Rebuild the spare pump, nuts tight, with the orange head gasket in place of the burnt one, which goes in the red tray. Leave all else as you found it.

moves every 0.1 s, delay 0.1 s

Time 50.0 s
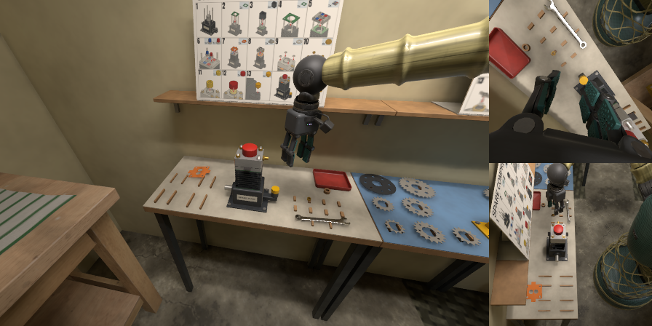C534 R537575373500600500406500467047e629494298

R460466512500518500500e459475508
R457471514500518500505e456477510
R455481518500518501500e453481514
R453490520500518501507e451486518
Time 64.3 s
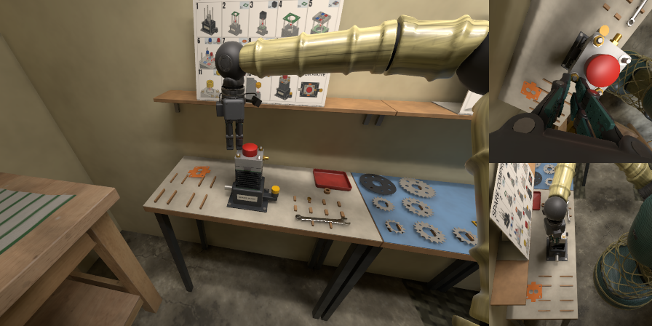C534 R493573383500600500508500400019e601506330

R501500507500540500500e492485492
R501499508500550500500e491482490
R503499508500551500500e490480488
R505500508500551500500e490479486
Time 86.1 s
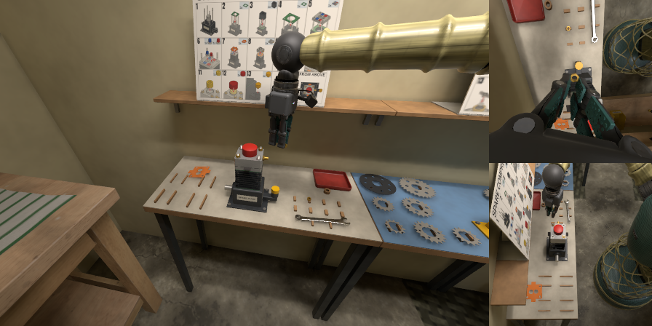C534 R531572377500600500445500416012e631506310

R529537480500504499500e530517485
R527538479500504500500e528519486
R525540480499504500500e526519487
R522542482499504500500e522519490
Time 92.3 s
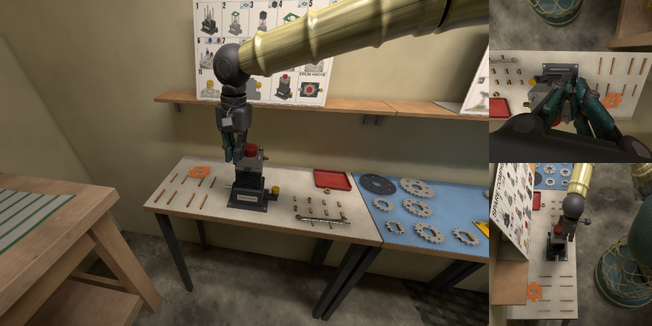C534 R495573365500600500404500527012e601487313

R502499500500494499510e503504502
R497499501500520499506
R493500502500541500500e478477486
R492500503499550500500e473474484
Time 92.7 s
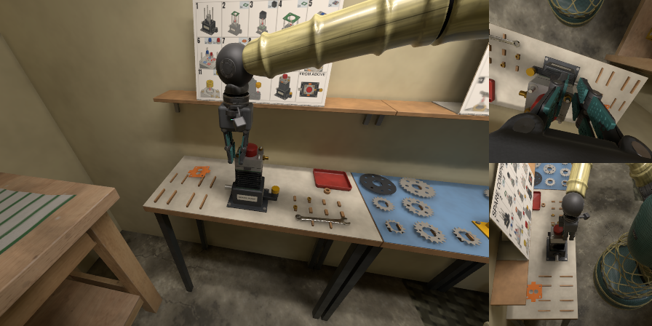C534 R495573365500600500405500531020e597484311

R492499505499551500500e470475482
R493499507500551500500e469476481
R494499508500551500500e468477481
R496500509500551500500e467478480
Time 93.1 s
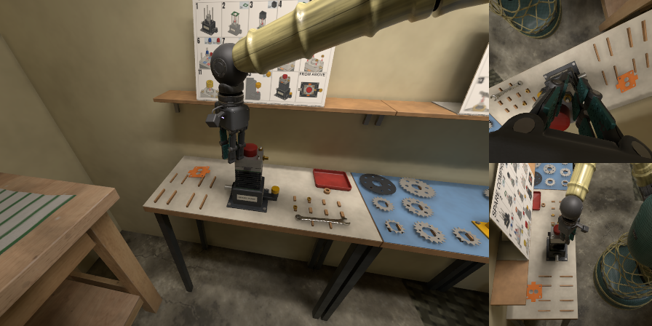C534 R492573368500600500454500589018e584474303

R498500509500550500500e467480480
R500500509500550500500e466482479
R501499508500547500500e468484480
R501499505500530500500e480490487
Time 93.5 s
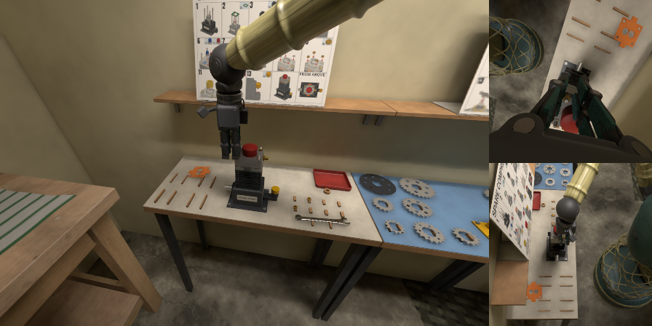C534 R491573372500600500527500596019e570466295

R500500501500507500482e495497497
R500501497501480500500
R499500493501459500500e529513516
R500500492501450500500e537519521
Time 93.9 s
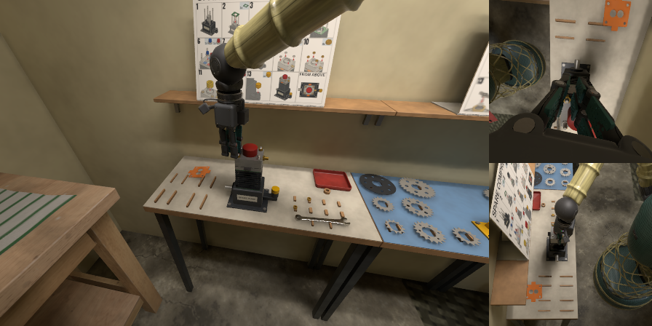C534 R491573372500600500524500597012e574467297

R502500491500448500500e537521522
R504500492500449500500e536523522
R505500492500449500500e535524521
R507500494500448500500e533526520
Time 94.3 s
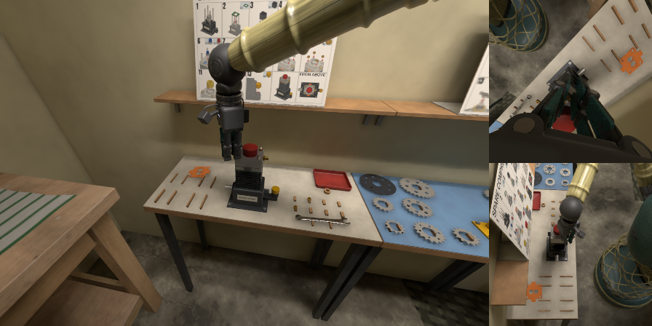C534 R492573368500600501450499587012e588476306

R509500495500448500500e532527520
R510500496500449500500e529527519
R510500498500453499500e525526517
R507500500500470499500e515517511
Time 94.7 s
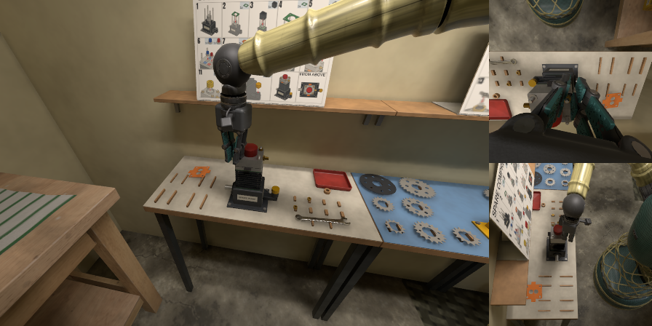C534 R495573365499600501404499528012e601487313

R503500501499492499510
R498500502500519499507
R494500503500541500500e479479486
R491499503500550500500e474476484
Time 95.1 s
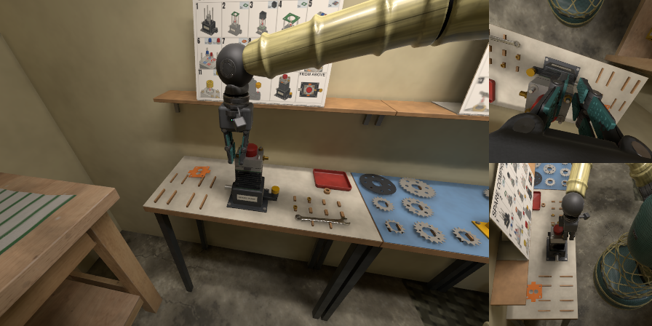C534 R495573365500600500405500531019e597484311

R491499505500551500500e471475483
R493500507500550500500e469476482
R495500508499550500500e468477481
R496499509499551500500e468478481
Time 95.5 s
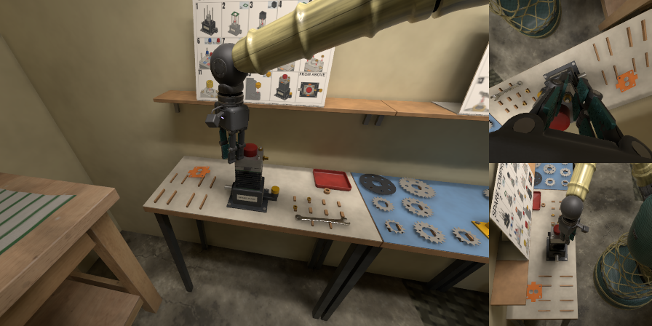C534 R492573368500600500453500588019e584474304

R497499509500551500500e467480480
R500500509500551500500e467481479
R502500508501547500500e468483480
R501499505501529500500e480490487
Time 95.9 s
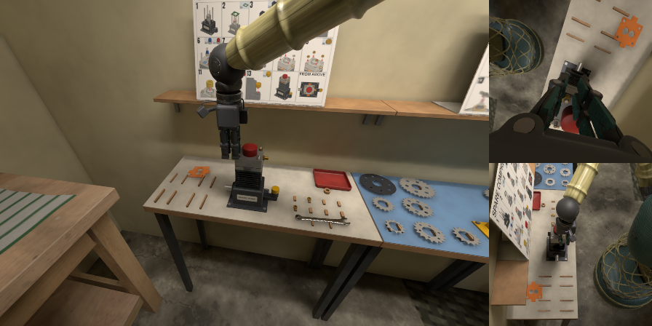C534 R491573372500600500528500596019e570466295

R500500501500506500481e495498496
R500500497500480500500
R499500492501459500500e529513516
R500500491501450500500e537519522
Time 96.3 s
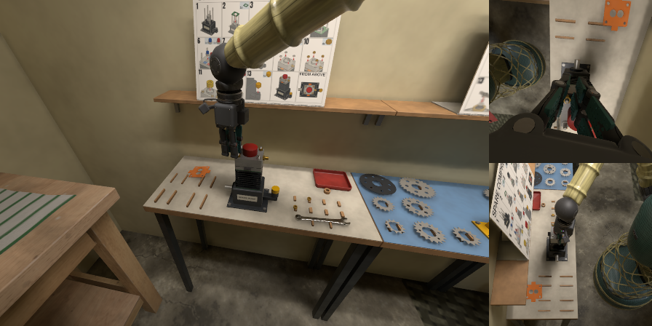C534 R491573372500600500524500597013e574468297

R502500491500449500500e536521522
R504500492500449500500e535523522
R505500492500448500500e535524521
R507500494499448500500e533526521
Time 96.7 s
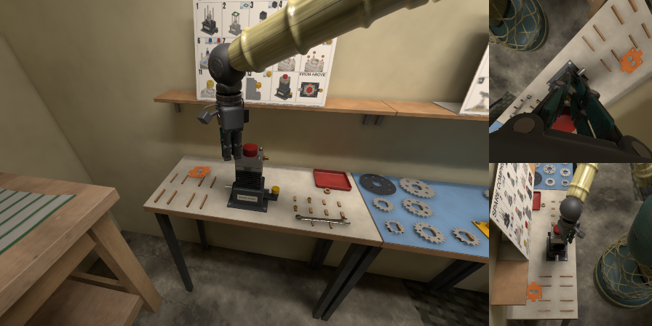C534 R492573368500600501450499586012e589477306

R508500495499449500500e531527520
R510500496500449500500e529527518
R510500498500452500500e526525517
R507500500500471499500e515517511
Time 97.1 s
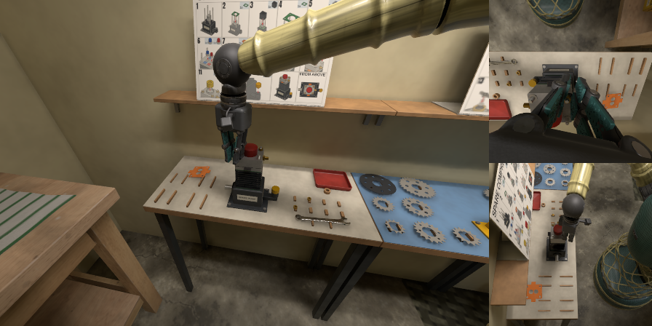C534 R495573365499600500404499527012e601488313

R503500501500490499500e505506504
R502500501
hold
hold
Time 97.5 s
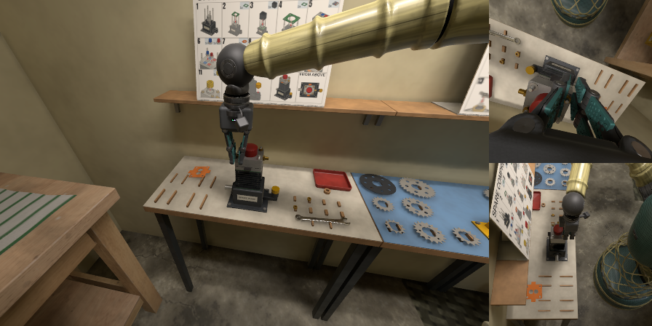C534 R496573365500600500400500510012e603489315

R501500500
R500500500500504500510
R497500501500522500507
R493500502500541499500e478478486
R489499503500549499500e473476484
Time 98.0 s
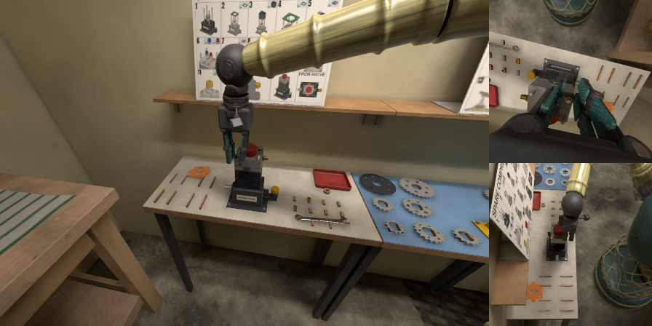C534 R494573365500600500409500540019e597484311

R490499505500551500500e471475483
R494500507500551501500e471475481
R495500508500550501500e470477481
R496499509500550500500e468479481
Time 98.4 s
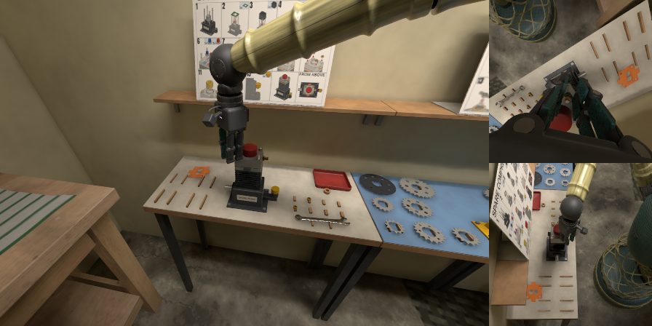C534 R491573368500600500462500593019e584474304

R498499509499551500500e467480480
R500500508500551500500e466481479
R501500508500547500500e468484480
R501499506500529500500e480490488
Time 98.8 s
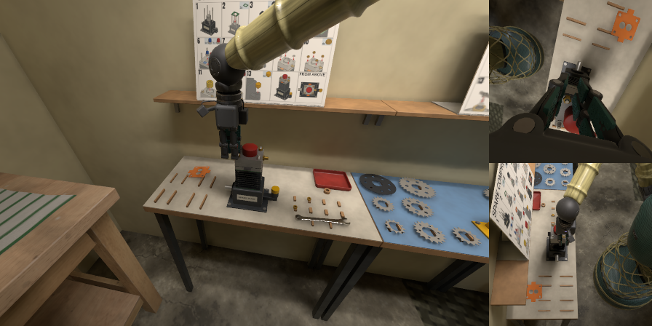C534 R491573372500600500536500593019e570466295

R501500502500506500481
R500500496501480500500
R498500492501459500500e528513515
R499500490500450500500e536519521
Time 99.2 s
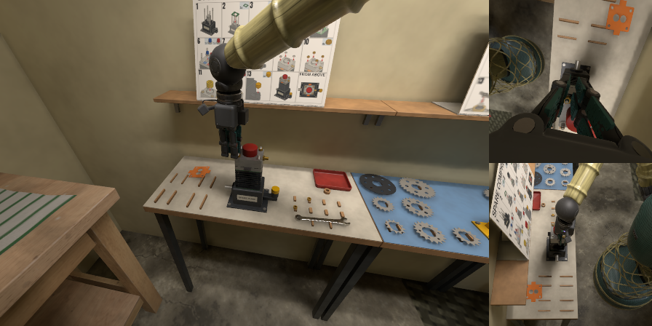C534 R491573371500600500514500599012e574468298

R501500490500449500500e536521522
R503500491500449500500e536523521
R505499492500449500500e535524521
R507499493499449500500e533526520
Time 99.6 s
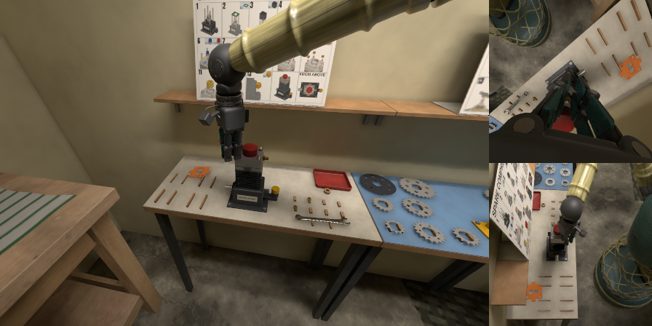C534 R492573367500600501441499581012e589477306

R508499494499449500500e531526519
R509500496500449500500e529527518
R509500497500453500500e525525517
R506500499500471499500e515516510
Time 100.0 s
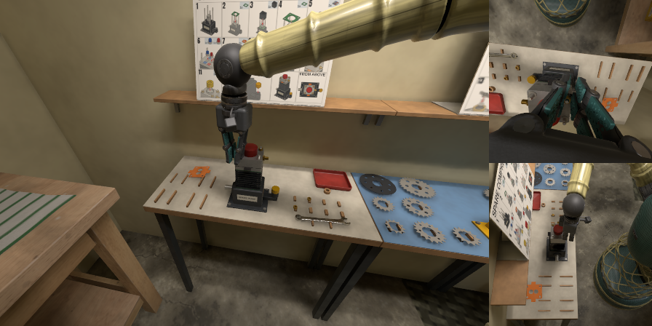C534 R495573365499600500402499519012e601488314

R502500500500493499510
R497500502500520500507
R493500503500542500500e479478487
R490499503499550500500e472474484
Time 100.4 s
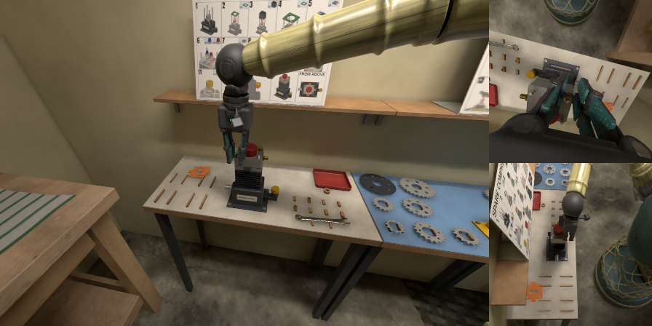C534 R494573365499600500408499540019e598485312

R490499505499551500500e470474483
R493500507500551500500e469476482
R495500508500551500500e469477481
R497499508500551500500e468478480
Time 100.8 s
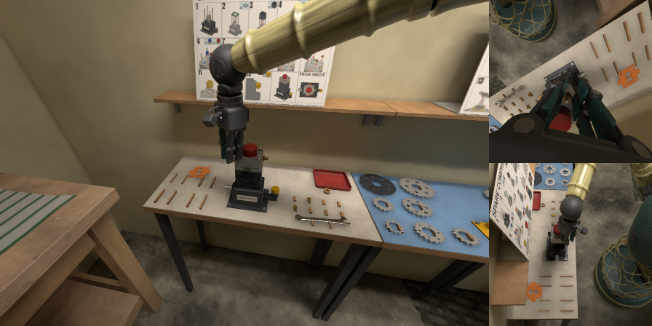C534 R491573368500600500462500593019e585474304

R498499509500551500500e467479480
R500500509500550500500e467481480
R501500509500547500500e468484480
R501499505500529500500
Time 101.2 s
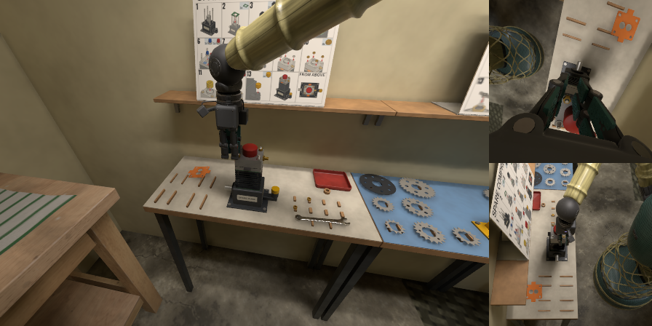C534 R491573372500600500536500593019e571466296

R500499500500506500481
R500500496501480500500
R499501493501459500500e528513517
R499500491500451500500e536519522
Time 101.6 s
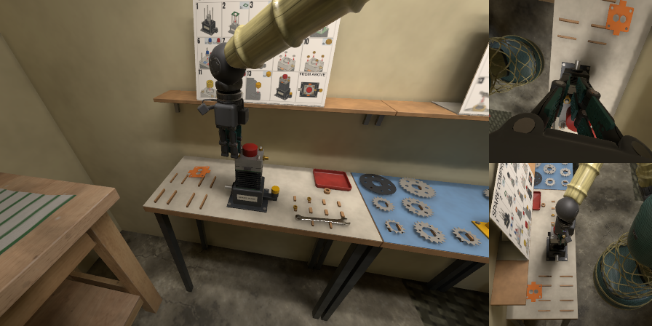C534 R491573371500600501514499599013e575468298

R501500491499449500500e536522523
R503500491500448500500e535524522
R504500491500448500500e535525521
R506500493499449500500e533526521
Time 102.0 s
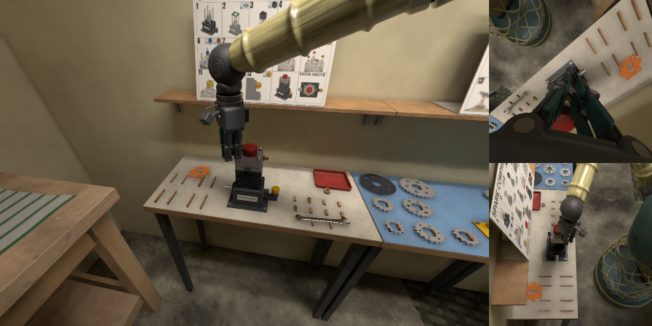C534 R492573367500600501441499581012e589477306

R507500494499450500500e531526520
R509500495500450500500e529527518
R509500497500453500500e525526516
R506500499500471500500e515516510
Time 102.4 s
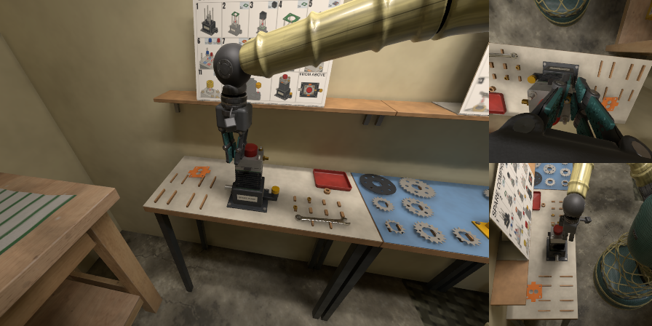C534 R495573365499600501402499519012e601488314

R502500500499493499510e503504503
R497500501499520499507
R493500502500541500500e479478487
R490499503500550500500e474475484
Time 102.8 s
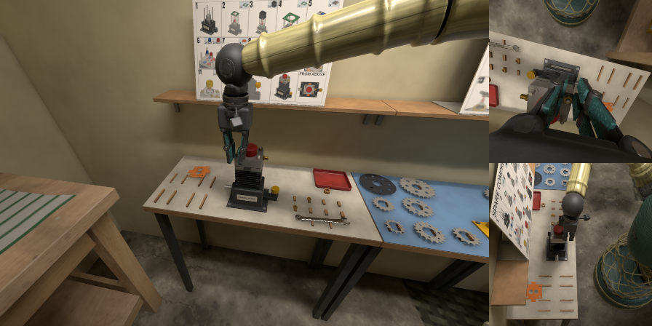C534 R494573365500600500408500540019e598485312

R491500505500552500500e471475483
R493500507500551500500e470476482
R495499508500550500500e469477481
R496499509500550500500e468478480
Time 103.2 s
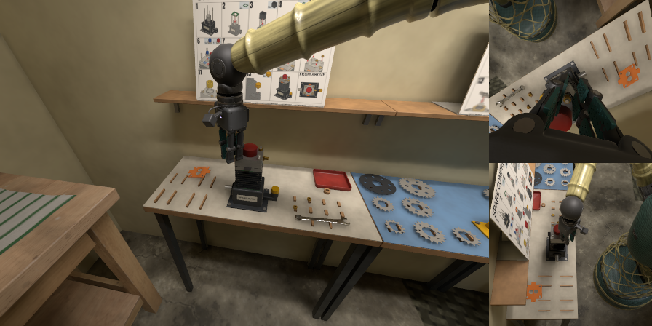C534 R491573368500600500462500593019e585475304

R497500509500551501500e467479480
R500500509500551501500e467480479
R502500508500547500500e468483481
R501499506500529500500
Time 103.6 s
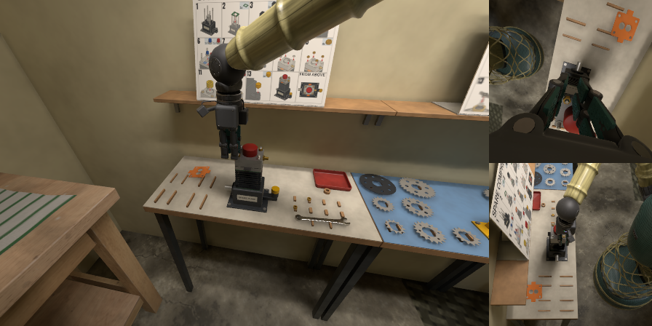C534 R491573372500600500536500593019e571467296

R500500501500506500481
R500500496500480500500
R499500492501460500500e528514516
R500500490501450500500e535519520
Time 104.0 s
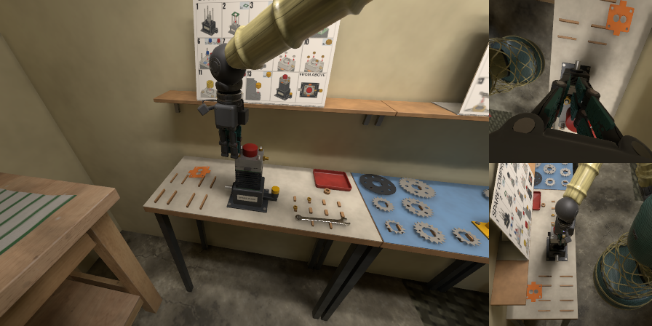C534 R491573371500600500515500599012e575468298

R502500490500448500500e535522521
R504500491500449500500e534523521
R505500492500449500500e534525521
R507500493500449500500e533526521
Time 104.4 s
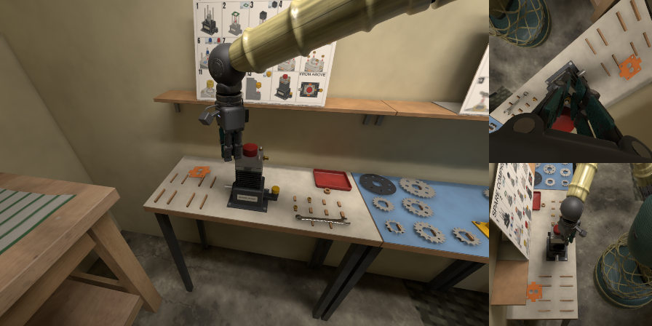C534 R492573367500600501442499581012e589477307

R509500494500448500500e531527520
R510500496500448499500e529527519
R510500498500453499500e524526517
R506500500500471499500
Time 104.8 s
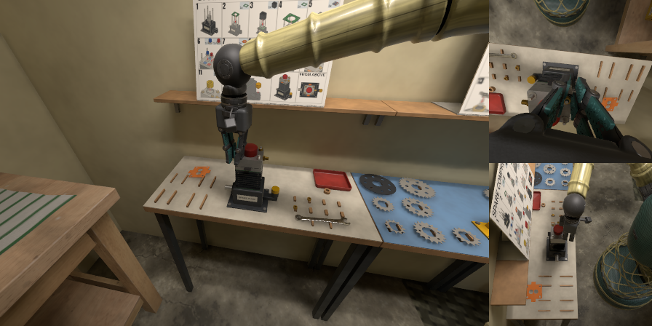C534 R495573365500600501402499520012e602489314

R503500501500489499500
hold
R501500501500500500500
hold
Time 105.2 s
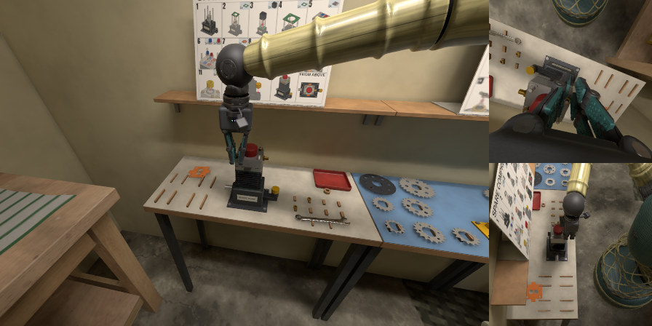C534 R495573365500600500400500510012e603490315

hold
R499500500500504500510
R496500501500522500507e489489494
R492500502500541500500e479479487
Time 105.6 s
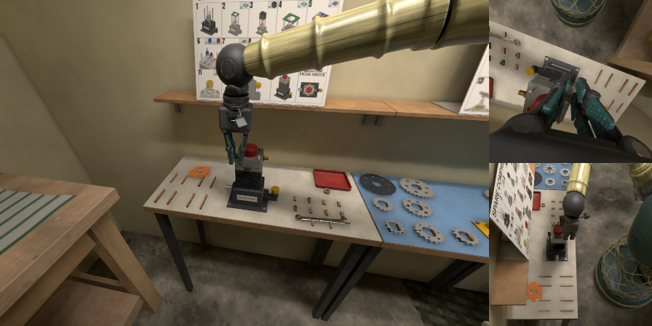C534 R495573365499600500403499524023e601488314

R490499504500549500500e473474484
R491499505499550500500e471475483
R494500507499551500500e470476482
R495500508500551500500e470477481
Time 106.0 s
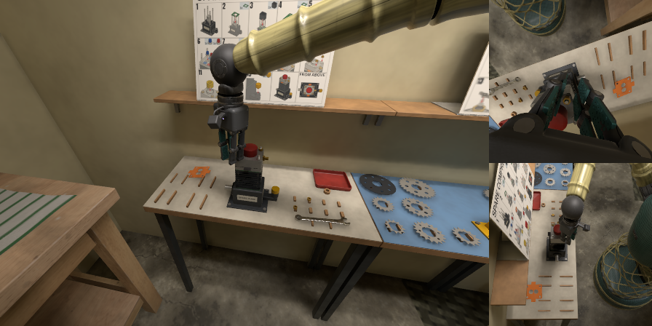C534 R491573367500600499445501584020e589477307

R496499509500550500500e469478480
R498499509500550500500e468479479
R500500509500550500500e467480479
R501499508500547500500e469483480
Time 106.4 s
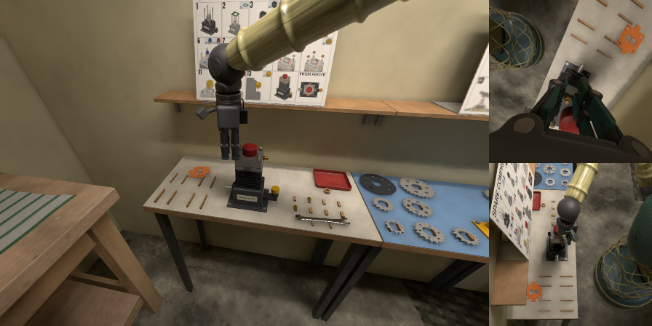C534 R491573371500600499519501598019e575468298

R501499505500530500500e480490487
R500500501501507500481e496497497
R500500497501480500500
R499500492500459500500e528514516
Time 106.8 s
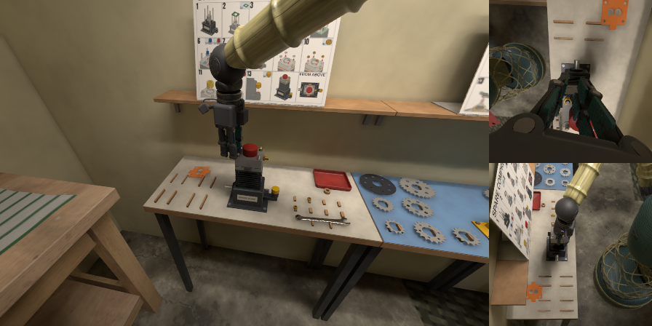C534 R491573372500600501532500595013e572467296

R500500489500450499500e534520521
R502500489500448500500e535522521
R504499490500449500500e534523521
R505499491500449500500e533524521
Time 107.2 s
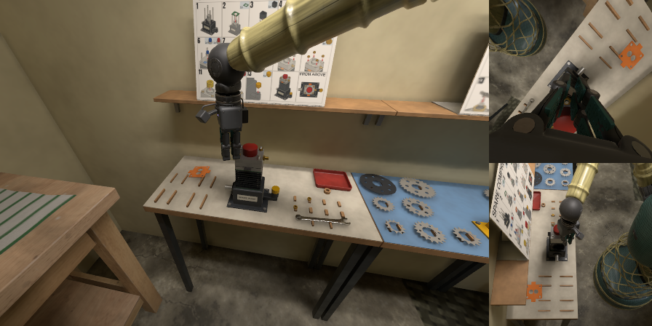C534 R491573368500600501458499591012e586475305

R507499492499449500500e532526521
R508499494499448499500e530527520
R509499496500449499500e527527518
R509499497500452500500e525525516
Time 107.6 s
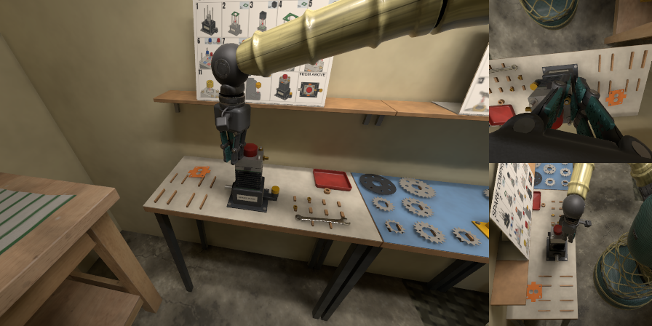C534 R494573365500600500407500536012e599486313

R506499499500470500500e515516510
R502499500500493499510
R496499501500520499507
R492500503500541500500e480479487
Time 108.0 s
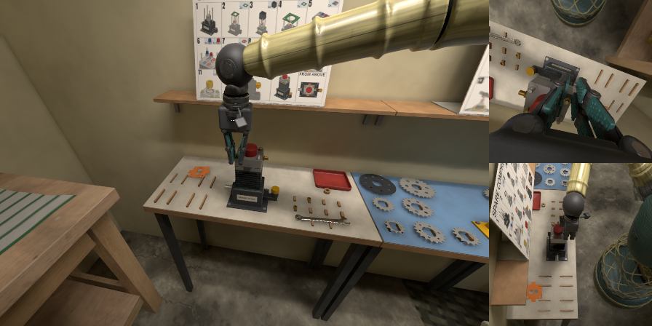C534 R495573365500600500403500524020e600488314

R490500504500549500500e475477485
R492500506500550500500e473476483
R494499507500551500500e471475482
R495499507500551500500e470476481
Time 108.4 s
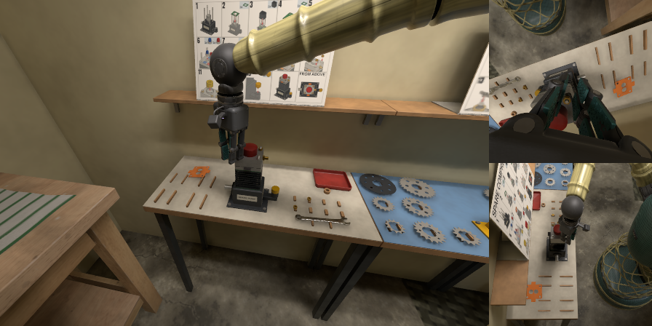C534 R492573367500600500445500584019e589478307

R496499508500551500500e469478480
R497500509500551501500e468479480
R500500509500550501500e467480479
R501500509500547500500e469483480
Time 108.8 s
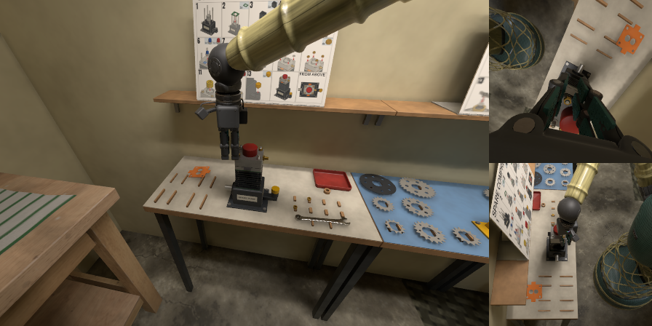C534 R491573371500600500519500598019e575469298

R501499506500529500500
R501499501500506500481
R500500496500480500500
R498500491501460500500e527513516
